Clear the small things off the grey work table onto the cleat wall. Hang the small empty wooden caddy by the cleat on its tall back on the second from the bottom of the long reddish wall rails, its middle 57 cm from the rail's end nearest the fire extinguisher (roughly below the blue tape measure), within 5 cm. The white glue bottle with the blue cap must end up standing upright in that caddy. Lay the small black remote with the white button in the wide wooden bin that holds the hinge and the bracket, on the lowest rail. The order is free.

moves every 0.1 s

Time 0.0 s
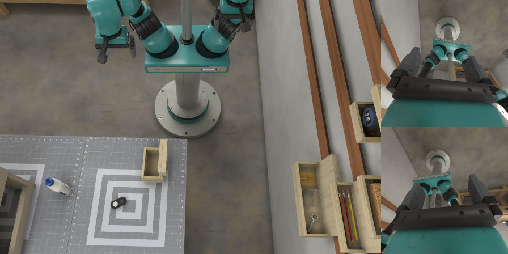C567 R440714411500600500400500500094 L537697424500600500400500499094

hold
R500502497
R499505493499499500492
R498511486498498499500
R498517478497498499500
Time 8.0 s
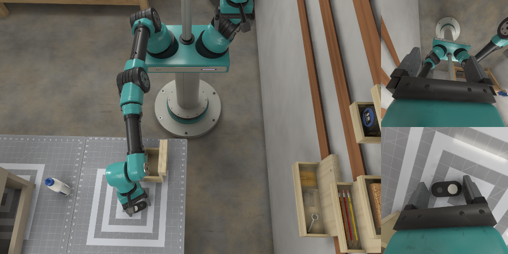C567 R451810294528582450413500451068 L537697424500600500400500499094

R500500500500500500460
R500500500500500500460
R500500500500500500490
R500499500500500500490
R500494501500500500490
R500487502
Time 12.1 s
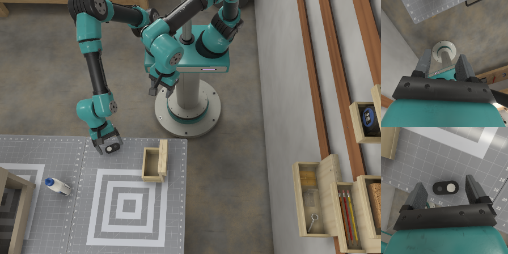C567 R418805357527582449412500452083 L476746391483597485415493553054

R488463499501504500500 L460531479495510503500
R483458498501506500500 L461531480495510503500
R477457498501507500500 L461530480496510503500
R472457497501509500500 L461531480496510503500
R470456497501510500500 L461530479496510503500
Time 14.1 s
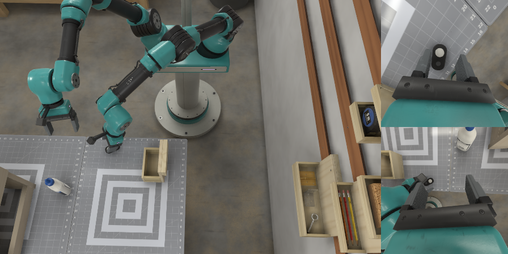C567 R387754355509584446401501485083 L415807359461590481456500590054

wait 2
L500502498
L500504497
L501505497
L501504497
L500504497500499500500
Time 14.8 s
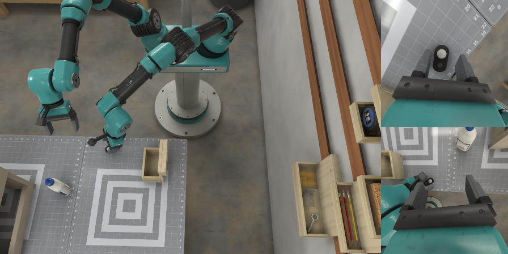C567 R387754355509584446401501485083 L415808358461590481456500590054

L500504497
L500504497
L500504497
L500504499
L500506500
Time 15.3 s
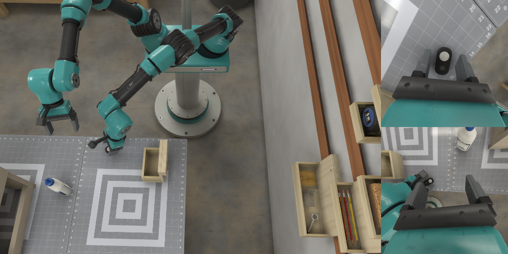C567 R387754355509584446401501485083 L415811356461590481456500590054

L500506500
L500506500
L500505500
L500500500
hold
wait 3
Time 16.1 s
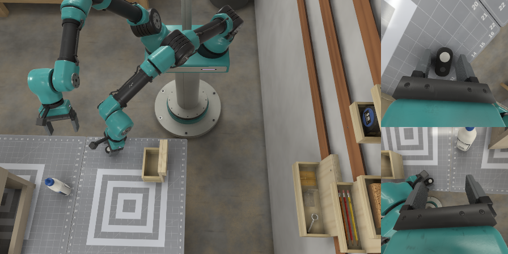C567 R387754355509584446401501485083 L415812356461590481456500590054

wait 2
L499499500
L499499500500500500460
L500499500500500500460
L501499500500500501460
L500500500500500501460
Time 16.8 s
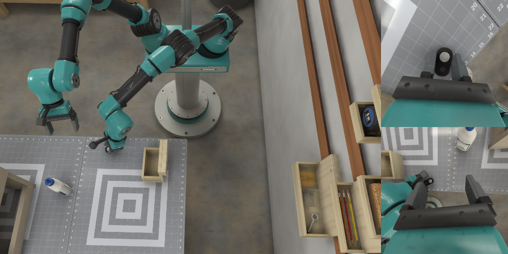C567 R387754355509584446401501485083 L415812357460590481456500590035

L500500500500500500466
hold
L500499500
L500494500
L501487501
L502479502
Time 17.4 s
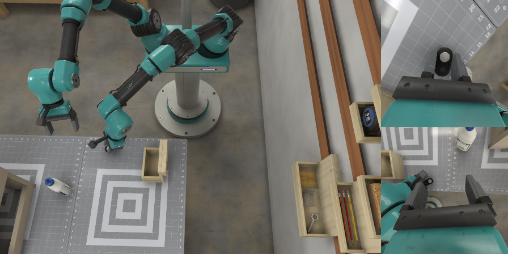C567 R387754355509584446401501485083 L415809357460590481456500590033

L503476503
L502483502
hold
L500500500
hold
L501500501
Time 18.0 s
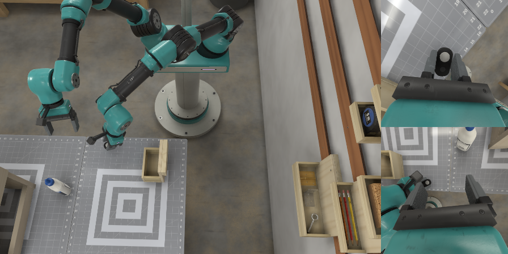C567 R387754355509584446401501485083 L416802358460590481456500590033

L504498503
L508495507
L516492514
L523490520
L530489527
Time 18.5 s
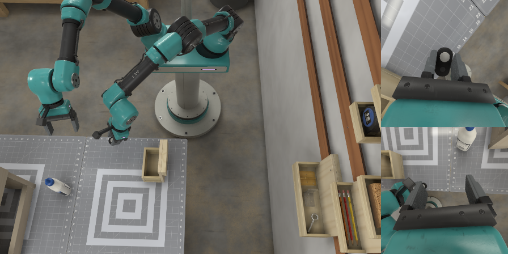C567 R387754355509584446401501485083 L423799364460590480456500590033

L536489533500499499500
L540491531500497499500
L543494525501496500500
L544498515501492500500
L546499505500488499500
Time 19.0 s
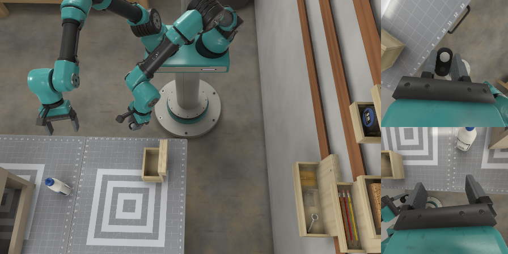C567 R387754355509584446401501485083 L443795377461590478451500587033

L548500495500485499500
L549501488500483500500
L550501485500482500500
L550501484500481500500
L550501484500481500500
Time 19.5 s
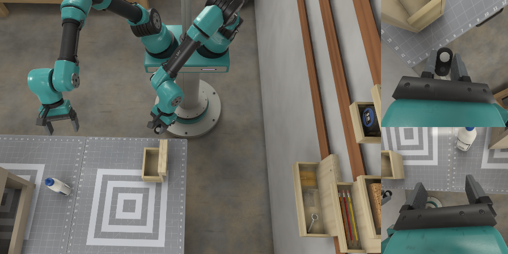C567 R387754355509584446401501485083 L472796372471590467424500565033

L550501484500481500500
L551501484500481500500
L551502485500480500500
L551501485500481500500
L551501485500481500500
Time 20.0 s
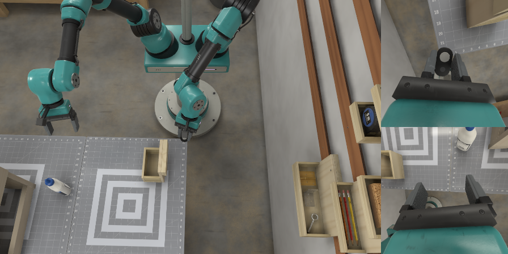C567 R387754355509584446401501485083 L500797364485590459406499534033

L550501485500481499500
L550501485500481499500
L551501485500481500500
L551501485500481500500
L550501485499481500500
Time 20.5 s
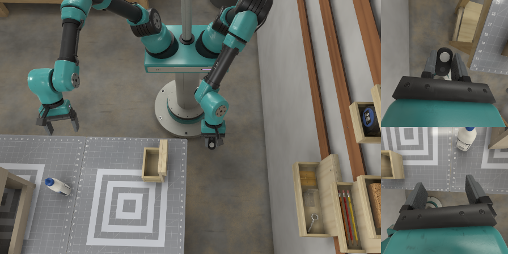C567 R387754355509584446401501485083 L528797356500590457400500498033

L550501485499481500500
L551501485500481500500
L551501486500481499500
L551501486500480499500
L549501486500481500500
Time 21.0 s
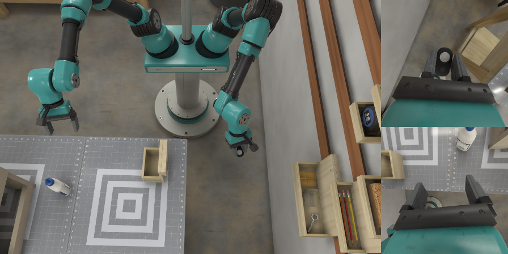C567 R387754355509584446401501485083 L557798348517590459408500462033

L550502486500482500500
L550501486500481499500
L550501486500481499500
L549501487500481500500
L551501487500481500500
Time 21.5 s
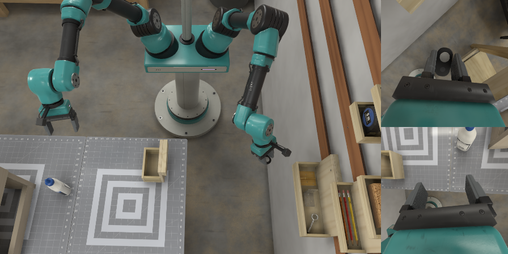C567 R387754355509584446401501485083 L584798341530590468427500432033

L550501486500481499500
L549501486500481499500
L548502486499482500500
L546503487499485500500
L543505487500487499500
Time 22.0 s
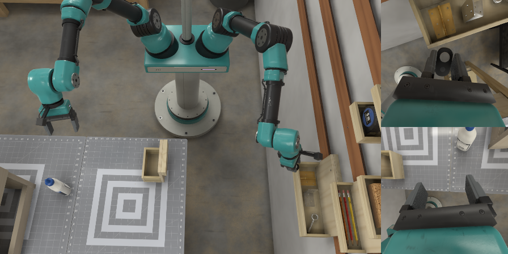C567 R387754355509584446401501485083 L612799333539590480455499411033

L537506487500491499500
L532508487500495500500
L527508488500497500500
L519508490
L513505493
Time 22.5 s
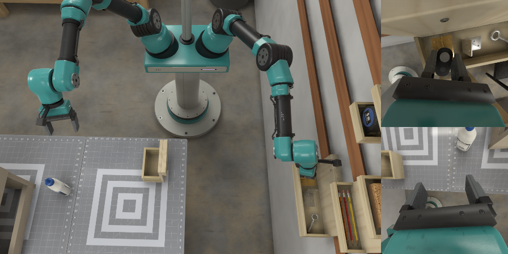C567 R387754355509584446401501485083 L627803328541590484464500407033

L508503495
L504501497
hold
hold
L501503499
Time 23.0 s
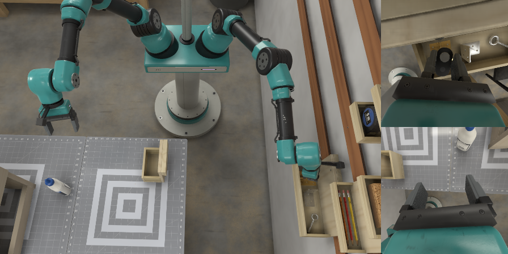C567 R387754355509584446401501485083 L631804326541590484464500407033

L503506497
L504512496
L504517496
L503519496
L501519497500501500500
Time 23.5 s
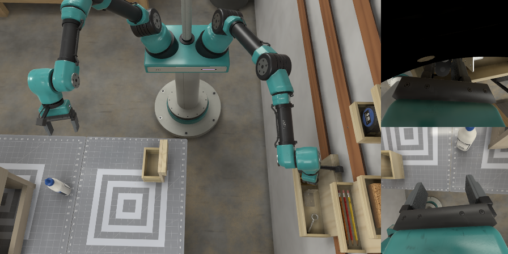C567 R387754355509584446401501485083 L633813324541590484464500407033

L500515498
L500509499
L500504500
hold
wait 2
L500501500
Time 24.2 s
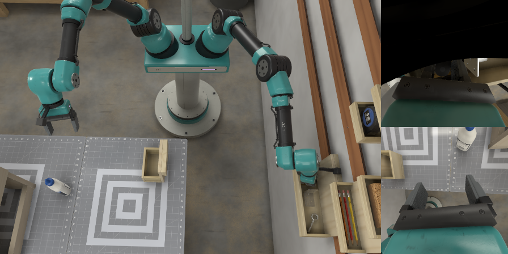C567 R387754355509584446401501485083 L633816323541590484463500407033

L500504500
L500506500
L500506500
L500500500
hold
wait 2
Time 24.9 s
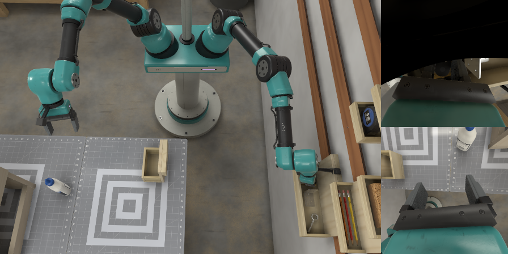C567 R387754355509584446401501485083 L633817323541590484463500407033

hold
hold
L500500500500500500511
hold
hold
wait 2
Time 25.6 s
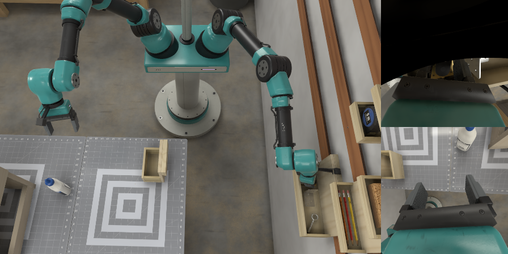C567 R387754355509584446401501485083 L633817323541590484463500407044

L500495500
L500488500
L499478501
L497471502
L493465506
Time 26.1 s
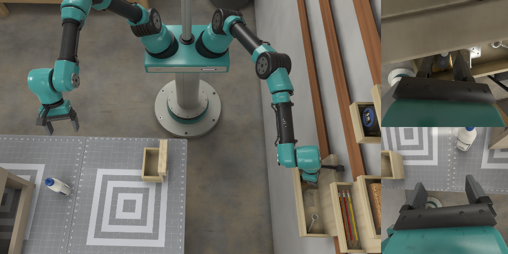C567 R387754355509584446401501485083 L632807324541590484463500407044

L487465511
L480470518
L474476525
L480485521
L492495508
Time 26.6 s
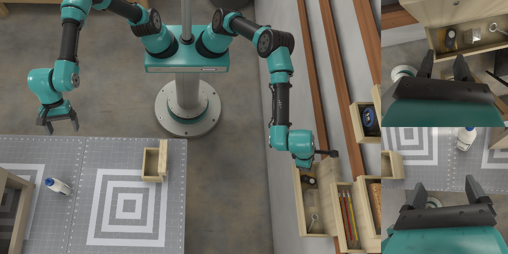C567 R387754355509584446401501485083 L622794334541590483463500407044

hold
L501500500
hold
L496499501
L491499502500502500503
L481498504500505500500
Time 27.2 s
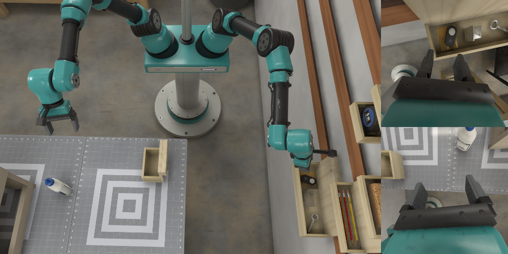C567 R387754355509584446401501485083 L620794334541590483462500407047

L472498507499507499500
L462497510499509499500
L454497514499511500500
L448497515499513500500
L448497515499513499500
